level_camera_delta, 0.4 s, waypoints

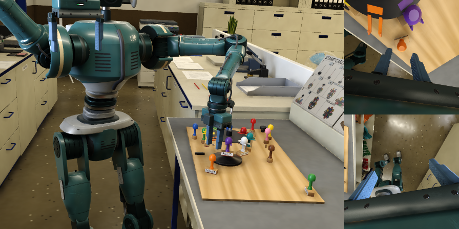R -239 141 1002, 0 100 0, -80 0 -60, 110. L 176 497 1269, 0 100 0, 57 0 -82, 40. Base. Camera 621, 2 30 95, 100 -5 0

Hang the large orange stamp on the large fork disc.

R500500500 L500548500500500500500 B500500500
